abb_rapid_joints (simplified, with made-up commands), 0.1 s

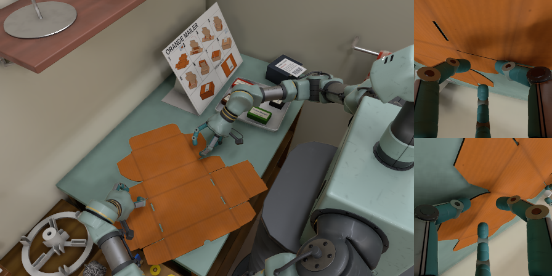R joints 38 46 -53 105 -132 64 150, 517 -152 31, 35 54 -77, 42 64 64, 43, tips 0 -29 146, 26 15 147, -26 15 147. L joints 46 31 -44 75 -124 77 83, 612 144 29, 26 -60 -76, 19 80 -57, 41, tips 0 28 146, 25 -14 146, -25 -14 146. Torso joints 406. Base. Camera 137 451 933, 33 -55 -76, -86 -51 -1
T_ROB_R: MoveAbsJ [38.3,46.3,-52.8,105.5,-132.2,64.2,149.7], v10, fine, tool0;
T_ROB_R: g_MoveTo 42.7;
T_ROB_R: Set_thumb [0.0,-28.6,146.3];
T_ROB_R: Set_index [25.8,14.9,146.7];
T_ROB_R: Set_middle [-25.7,14.8,146.7];
T_ROB_L: MoveAbsJ [45.9,31.0,-43.8,74.6,-124.1,77.2,83.3], v10, fine, tool0;
T_ROB_L: g_MoveTo 41.1;
T_ROB_L: Set_thumb [0.0,27.8,146.2];
T_ROB_L: Set_index [25.2,-14.3,146.2];
T_ROB_L: Set_middle [-25.0,-14.3,146.3];
Set_torso [406.3];
Set_base [0.0,0.0,0.0];

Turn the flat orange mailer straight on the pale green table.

T_ROB_R: MoveAbsJ [39.6,45.5,-53.2,103.1,-130.2,64.3,146.8], v100, fine, tool0;
T_ROB_R: g_MoveTo 44.8;
T_ROB_R: Set_thumb [0.0,-31.5,147.3];
T_ROB_R: Set_index [26.1,14.8,147.0];
T_ROB_R: Set_middle [-25.9,14.8,147.0];
T_ROB_L: MoveAbsJ [45.8,31.6,-43.9,74.8,-123.8,78.0,83.4], v30, fine, tool0;
T_ROB_L: g_MoveTo 45.0;
T_ROB_L: Set_thumb [0.0,33.8,148.2];
T_ROB_L: Set_index [25.6,-14.4,146.3];
T_ROB_L: Set_middle [-25.3,-14.4,146.3];
Set_base [0.1,0.0,0.0];
